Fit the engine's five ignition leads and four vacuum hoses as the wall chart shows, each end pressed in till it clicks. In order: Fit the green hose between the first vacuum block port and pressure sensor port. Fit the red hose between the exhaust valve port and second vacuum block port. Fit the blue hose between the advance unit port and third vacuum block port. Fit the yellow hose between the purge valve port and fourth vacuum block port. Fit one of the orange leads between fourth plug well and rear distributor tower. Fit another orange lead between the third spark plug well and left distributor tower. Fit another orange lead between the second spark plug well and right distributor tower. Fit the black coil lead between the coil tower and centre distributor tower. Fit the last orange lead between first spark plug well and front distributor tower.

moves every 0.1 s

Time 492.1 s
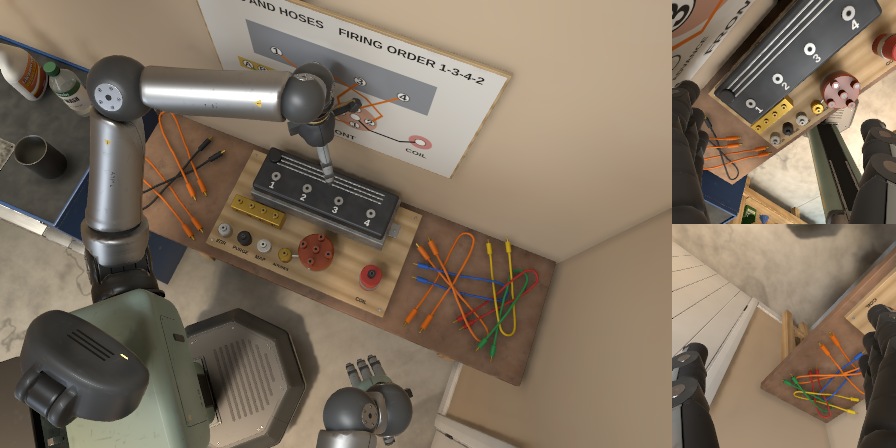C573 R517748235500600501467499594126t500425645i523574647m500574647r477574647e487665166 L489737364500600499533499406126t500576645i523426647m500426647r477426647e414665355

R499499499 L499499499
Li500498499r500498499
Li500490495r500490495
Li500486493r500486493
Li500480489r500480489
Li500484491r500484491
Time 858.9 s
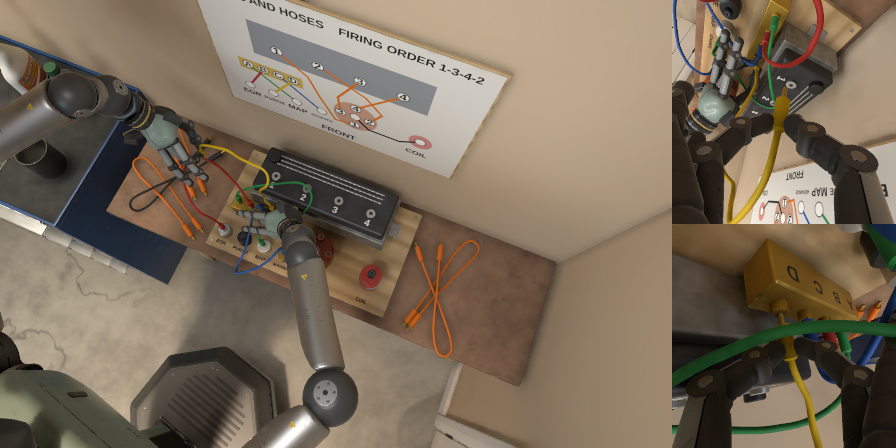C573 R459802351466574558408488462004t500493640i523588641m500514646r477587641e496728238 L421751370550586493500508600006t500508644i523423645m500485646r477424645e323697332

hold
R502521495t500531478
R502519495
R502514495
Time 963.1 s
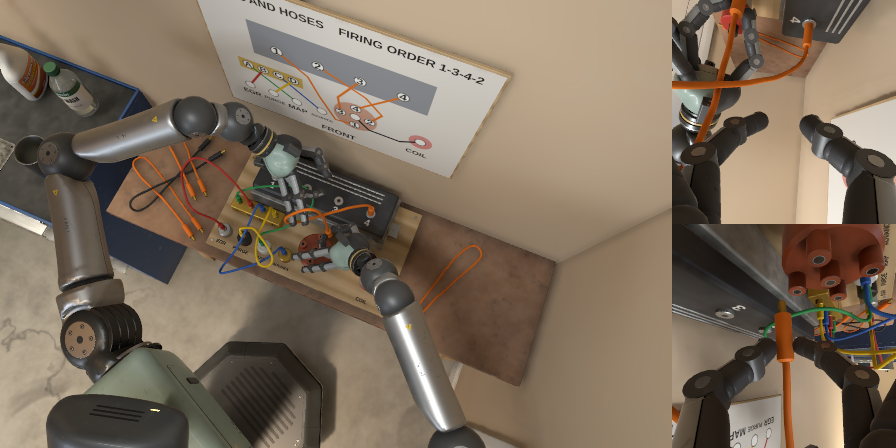C573 R497780328458569559423507437012t500485645i523603629m500515647r477602629e549724214 L491747348571564471535503594026t500522645i523392624m500479647r477392624e367715348

Rt500514493i500497503m500478489r500497502 Li500497494r500497493
Rt500527484i500494505m500459472r500494505 Li500497494r500497493
Rt500536475i500494505m500450456r500494505 Li500497494r500497493
Rt500535475i500494505m500451457r500494505 Li500497494r500497493
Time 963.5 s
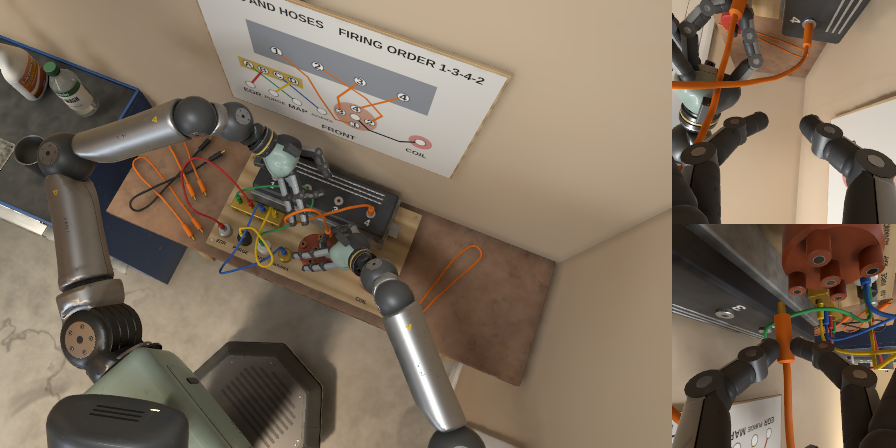C573 R497780328458569559423507437006t500488644i523598633m500512645r477598633e549724214 L491747348571564471535503594026t500522645i523392624m500479647r477392624e367715348

Rt500533478i500494505m500452461r500494505 Li500497494r500497493
Rt500528483i500494505m500458469r500493505 Li500497494r500497493
Rt500522488i500493505m500463477r500493504 Li500497494r500497493
Rt500517492i500493505m500471484r500493504 Li500497494r500497493
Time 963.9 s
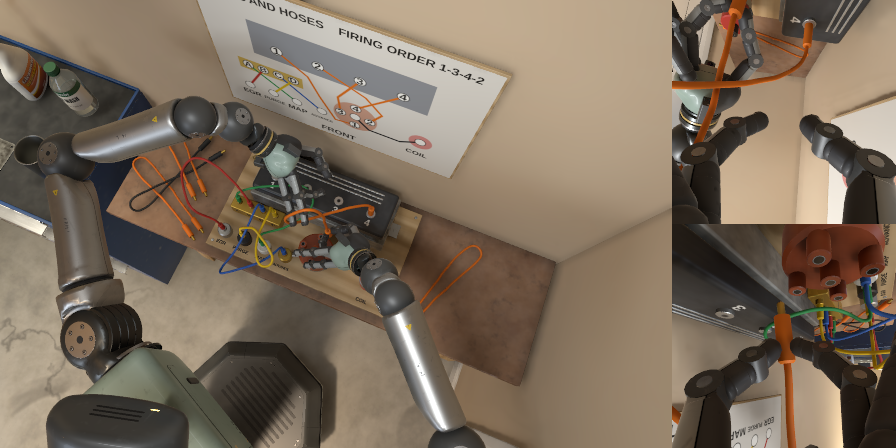C573 R497780328458569559423507437006t500489643i523592638m500512645r477590639e549724214 L491747348571564471535503594026t500522645i523392624m500479647r477392624e367715348

R499498499498500502500i500496503r500493504 L500500499502500499500i500497494r500497493e500498500
R498496500494500506500r500493504 L501503501505500498500i500497494r500497494e497499500
R496494500494500507500r500493504 L501505505509500496500i500497494r500497494
R494493501497500504500 L503506510513500495500i500500499r500503502
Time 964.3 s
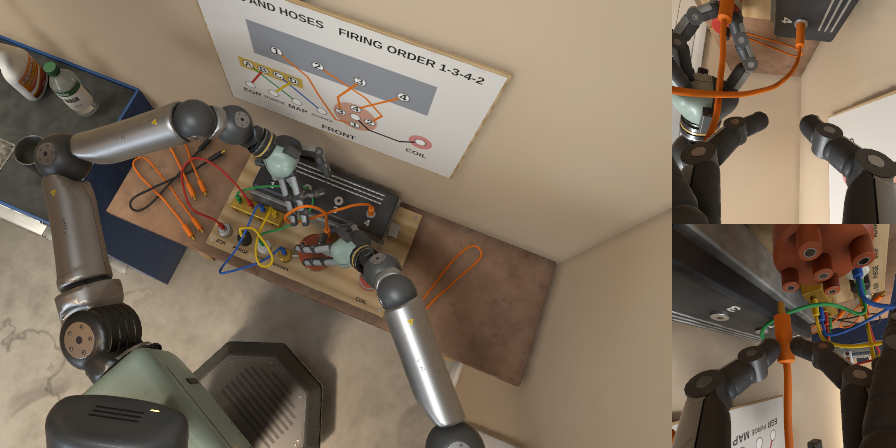C573 R496779329453570555423498437006t500488644i523587641m500512646r477582643e548723216 L491748349573564476535495594026t500522645i523392624m500479647r477392623e365715348

R492492502499500501500i500501499r500496502 L504505514515500494500i500502503r500505505
R491493502 L505501517515500494500i500503503
R491496502 L504496519514500494500i500503503r500501501
R492499501t500520490i500503498m500468481 L502490519513500495500i500505504r500499499
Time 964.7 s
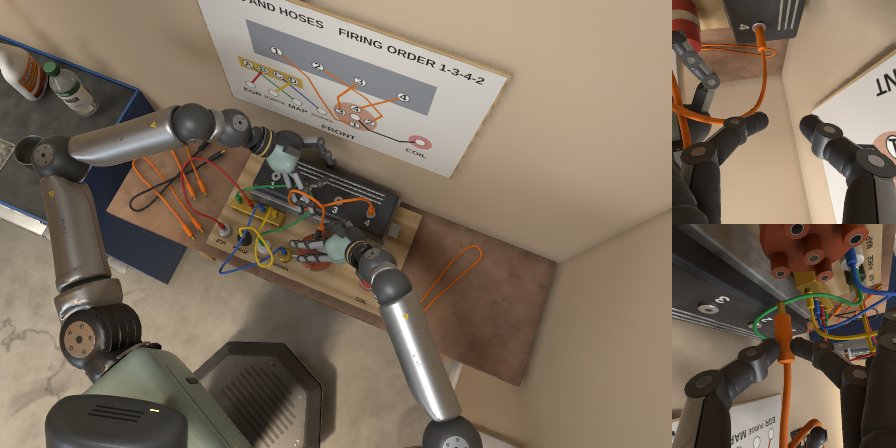C573 R492777330453570554423496437006t500488644i523584643m500512646r477579645e546722218 L493749357579561489534473590026t500522645i523395626m500479647r477399631e363717347

R493501501t500524487m500463476r500499500 L496484517508499497500i500505504r500497497
R495501500t500528484m500458470 L489476513500499499500i500504504r500497497
R497500499t500531480m500454464 L480470509493500502500
Rt500534476m500451457 L473465504488500505500r500496496
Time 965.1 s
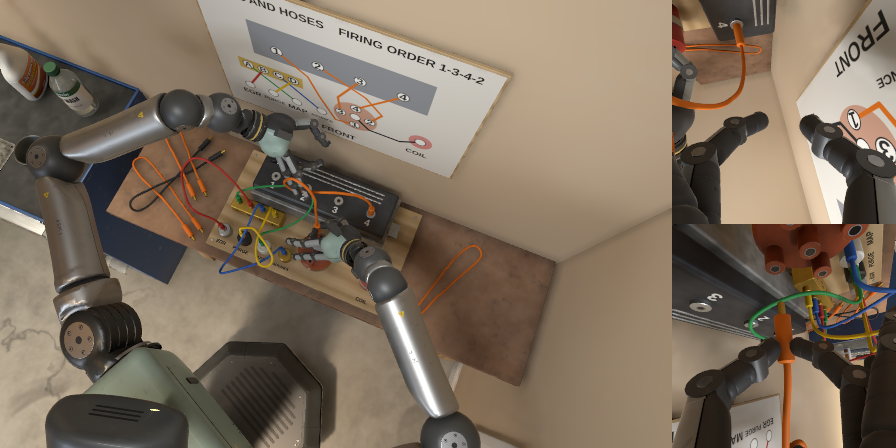C573 R490778331453570554423496437005t500489644i523585642m500512645r477578645e546723219 L489740364579560490533470589026t500522645i523398630m500479647r477399631e361715347

R499500498t500537473m500448451 L469466500486500506500
L467471496485500507500i500499499
L472478495486500506500r500494494e499488497
Rt500535474 L479481496488501503500
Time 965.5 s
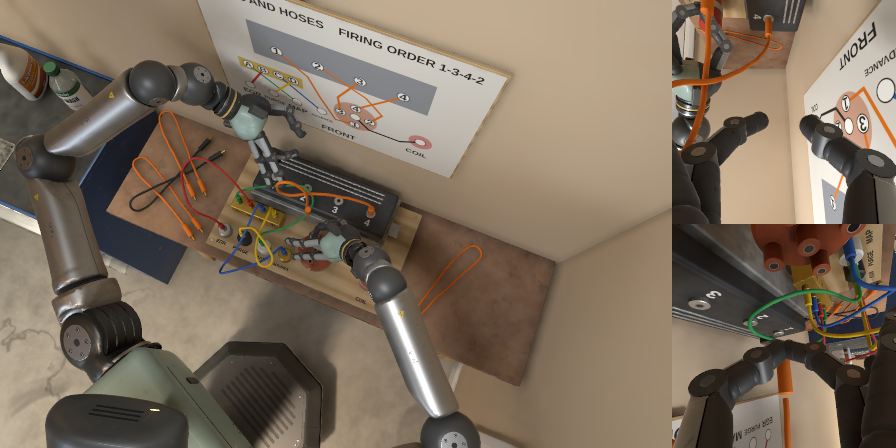C573 R490778331453570554423496437000t500494641i523585642m500504642r477578645e546723219 L476729364574564479534491594026t500522645i523399631m500479647r477402633e360710345

Rt500531476m500456458 L487492498492501503500i500498498r500492492
R500499499t500493504i500517487m500506504r500525484 L495496498r500492491
Rt500496504m500503504 Lr500491491
Rm500502504 Lr500491490
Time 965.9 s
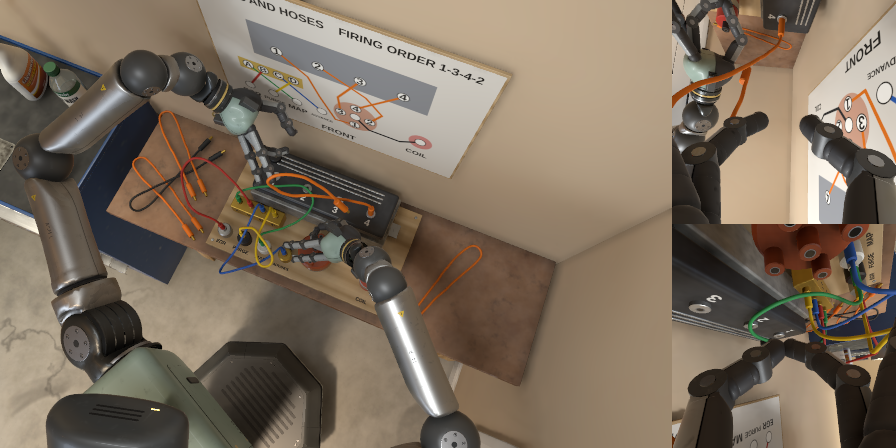C573 R490778331453570554423496437000t500491643i523595636m500507645r477595635e546723219 L473727364573564475534497594026t500522645i523399631m500479647r477402633e360709345

Rt500500502m500499502 Lr500490489
Rt500503501m500496501 Lr500489488
Rt500504501 L499499498r500489487
Rt500515492i500501499m500476486r500498501 Lr500488486
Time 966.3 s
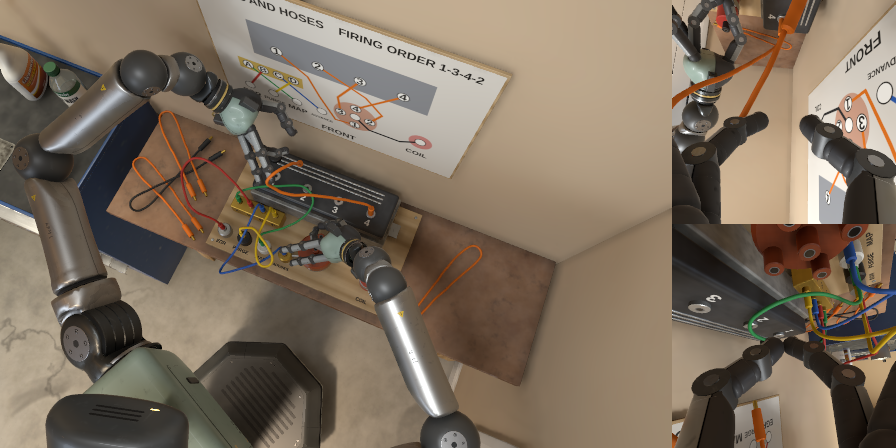C573 R490778331453570554423496437000t500491645i523600631m500506648r477602629e546723219 L473727364573564475534497594026t500522645i523399631m500479647r477400632e360709345

Rt500531480i500498502m500456464r500496504 L500499498500500500500r500488485
Rt500533477i500496504m500454460r500494505 Lr500487484
Rt500538468i500494505m500449444r500494505 Lr500487483
Rt500536469i500493505r500494505 Lr500488484
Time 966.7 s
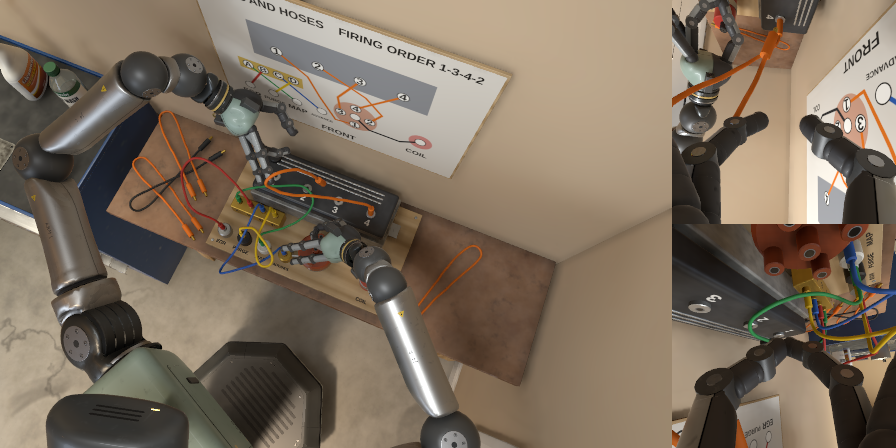C573 R490778331453570554423496437000t500495644i523596635m500505646r477597634e546723219 L473727364573564476533497594026t500522645i523399631m500479647r477396628e359709345

Rt500535469i500494504m500450444r500494505 Lr500489485
Rt500532471i500495504m500451446r500493505 L498497497r500490485
Rt500527477i500493504m500455456r500493505 Lr500490486
Rt500522482i500493504m500460465r500493505 Lr500490486
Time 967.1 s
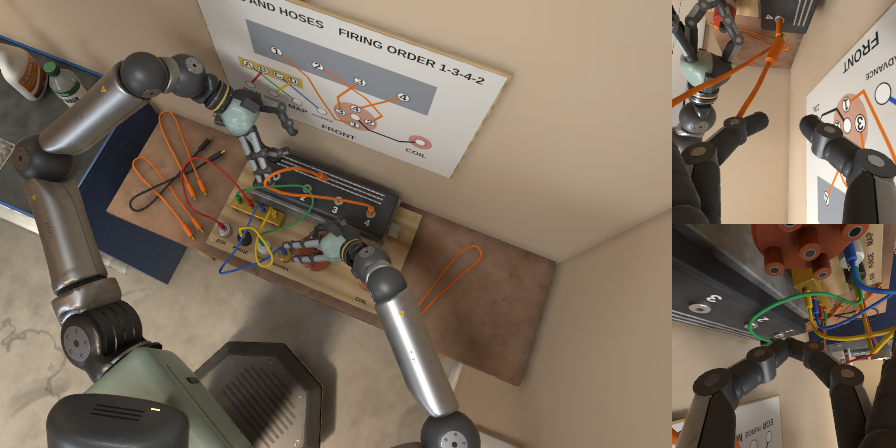C573 R490778331453570554423496437000t500496642i523589640m500505646r477590639e546723219 L473727364573564477533497594026t500522645i523399631m500479647r477395627e359709345

Rt500517487i500493504m500467474r500493504 Lr500490486
Rt500512491i500493504m500476483r500493504 Lr500490486
Rt500507495i500493504m500485490r500493504 Lr500490486
Rt500501498i500493503m500494497r500493504 Lr500490486
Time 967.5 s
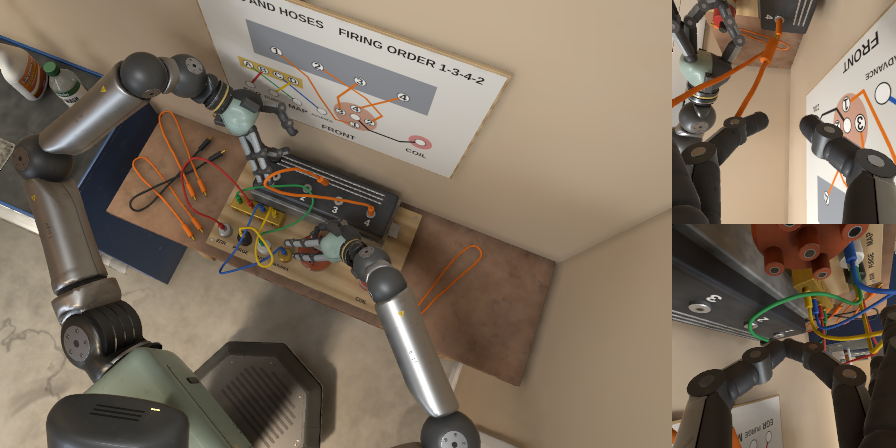C573 R490778331453570554423496437000t500493641i523581645m500504644r477582644e546723219 L473727364573564477533496594026t500522645i523399631m500479647r477395627e359709345

Rt500488502i500522484m500508504r500520485 Lr500490486
Rt500489502r500522484 Lr500490486
Rt500489502i500522485 Lr500490486
Rm500502501 Lr500490486
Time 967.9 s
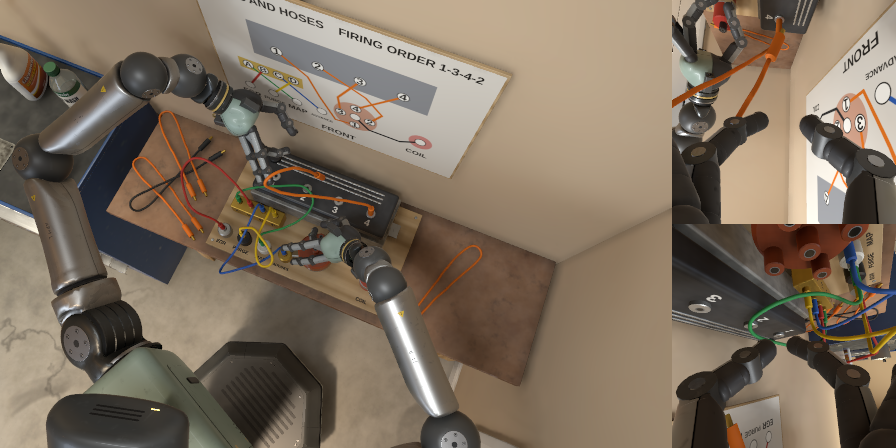C573 R490778331453570554423496437010t500483643i523600631m500511648r477599632e546723219 L473727364573564477533496594026t500522645i523399631m500479647r477395627e359709345

Rt500495501m500498500 Lr500490486
Rm500497499 Lr500490486
Rt500500499i500499501m500490494 Lr500490486
Rt500518491i500497503m500467477r500496504 Lr500490486
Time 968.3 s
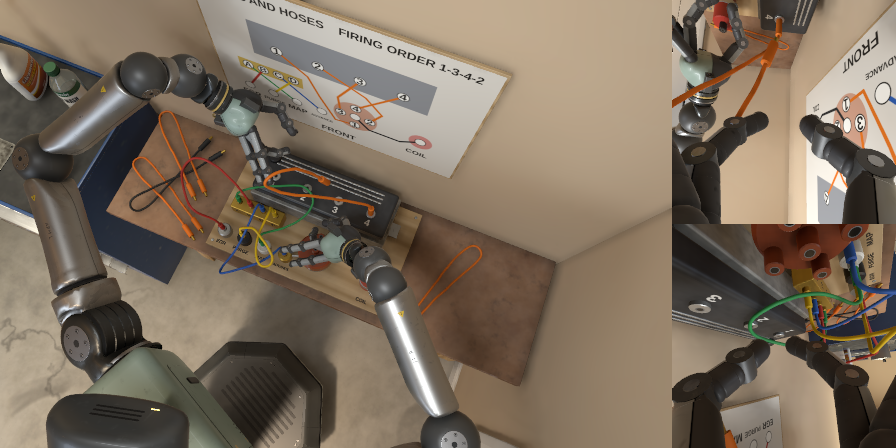C573 R490778331453570554423496437011t500479643i523603629m500508647r477602629e546723219 L473727364573564477533496594026t500522645i523399631m500479647r477395627e359709345

Rt500533480i500494505m500454456r500494505 Lr500490486
Rt500535477i500493506m500458456r500494505 Lr500490486
Rt500528483i500493505m500467469r500494505 Lr500490486
Rt500522487i500494505m500473477r500494505 Lr500490486
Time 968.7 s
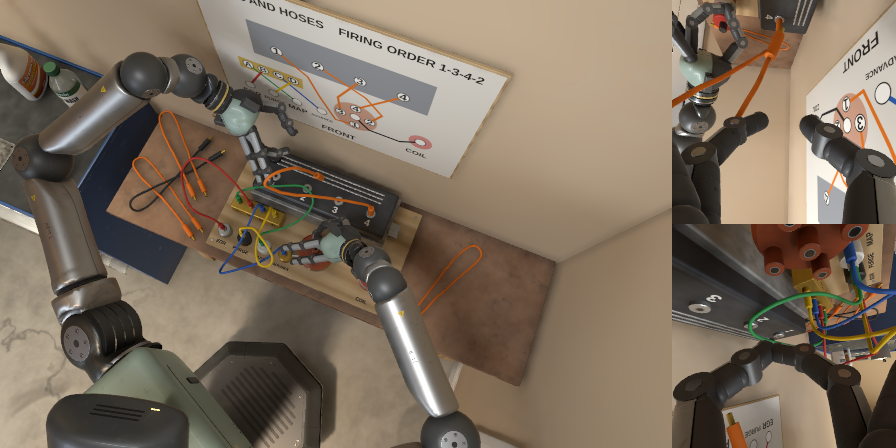C573 R490778331453570554423496437000t500485640i523596635m500495639r477596634e546723219 L473727364573564477533496594026t500522645i523399631m500479647r477395627e359709345

Rt500516491i500493505m500479484r500493505 Lr500490486
Rt500510495i500493504m500486491r500493505 Lr500490486
Rt500504498i500493504m500494497r500493505 Lr500490486
Rt500498500i500493504m500503501r500493504 Lr500490486
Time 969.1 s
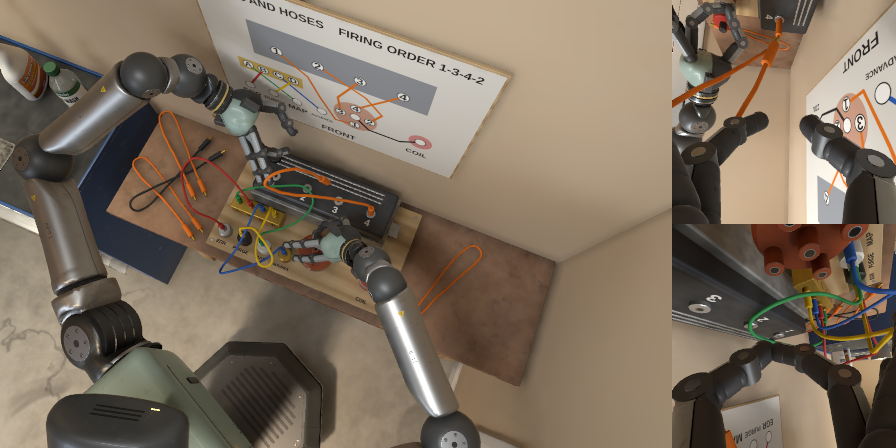C573 R490778331453570554423496437000t500484641i523587641m500496639r477589640e546723219 L473727364573564477533496594026t500522645i523399631m500479647r477395627e359709345

Rt500492502i500493504m500511505r500493504 Lr500490486
Rt500491503i500493504m500513506r500500499 Lr500490486
Rt500499501i500499500m500502502r500509494 Lr500490486
Rt500519492i500504498m500474482r500513492 Lr500490486
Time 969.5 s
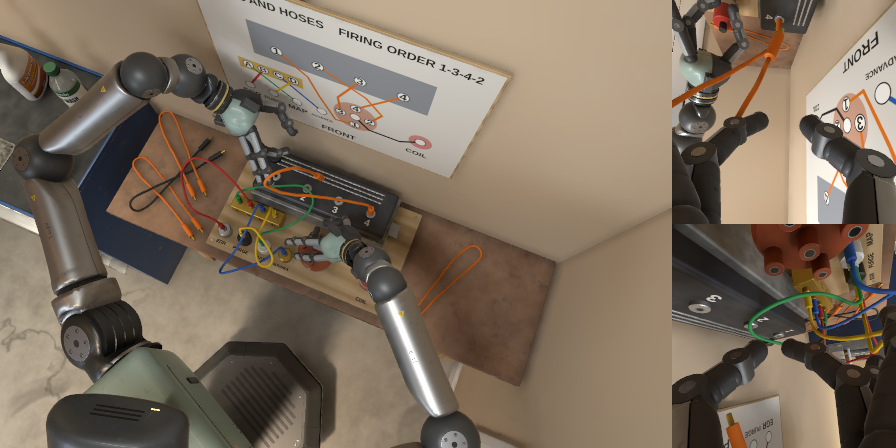C573 R490778331453570554423496437011t500477643i523581644m500506644r477581645e546723219 L473727364573564477533496594026t500522645i523399631m500479647r477395627e359709345

Rt500535480i500504498m500456458 Lr500490486
Rt500535478i500499500m500459457r500506496 Lr500490486
Rt500527483i500495502m500469470r500498501 Lr500490486
Rt500521487i500493504m500475478r500493504 Lr500490486
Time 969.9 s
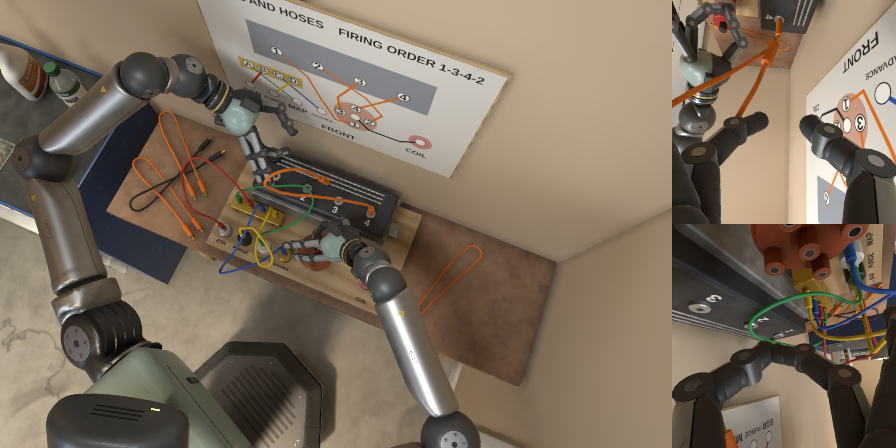C573 R490778331453570554423496437000t500485640i523582643m500495638r477590639e546723219 L473727364573564477533496594026t500522645i523399631m500479647r477395627e359709345

Rt500515492i500493503m500481485r500493504 Lr500490486
Rt500509495i500493503m500488491r500493504 Lr500490486
Rt500503498i500493503m500496497r500493504 Lr500490486
Rt500497501i500493503m500504502r500493504 Lr500490486
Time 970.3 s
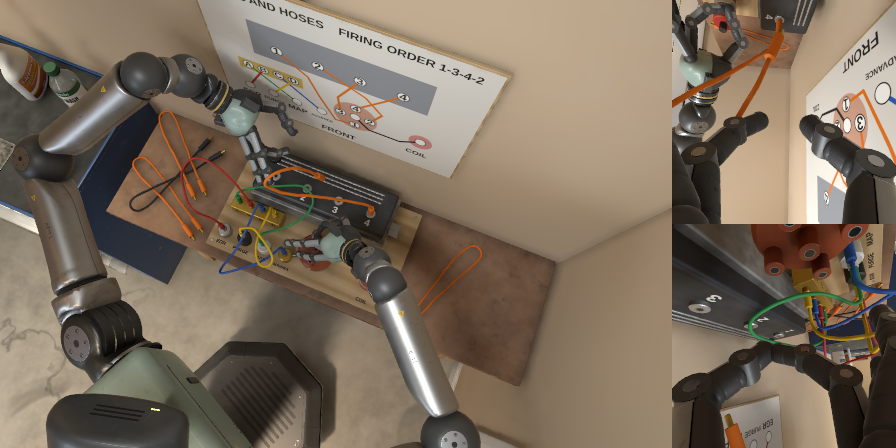C573 R490778331453570554423496437000t500483640i523574647m500496638r477582644e546723219 L473727364573564477533496594026t500522645i523399631m500479647r477395627e359709345

Rt500491503i500493502m500512507r500493503 Lr500490486
Rt500490503i500502499m500514507r500502499 Lr500490486
Rt500503499i500512494m500495498r500508495 Lr500490486
Rt500524488i500516493m500468475 Lr500490486
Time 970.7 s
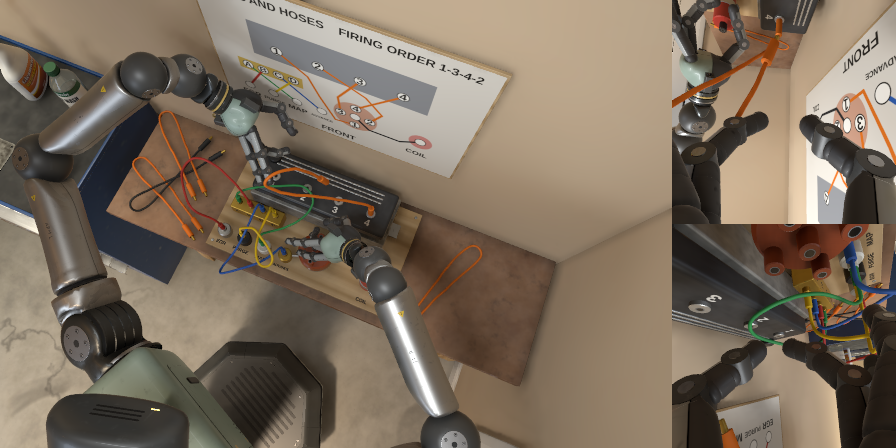C573 R490778331453570554423496437012t500476642i523573647m500506644r477580645e546723219 L473727364573564477533496594026t500522645i523399631m500479647r477395627e359709345

Rt500539476i500510495m500454452 Lr500490486
Rt500532479i500503499m500465462r500499500 Lr500490486
Rt500525485i500493503m500471473r500493504 Lr500490486
Rt500519489m500477481 Lr500490486
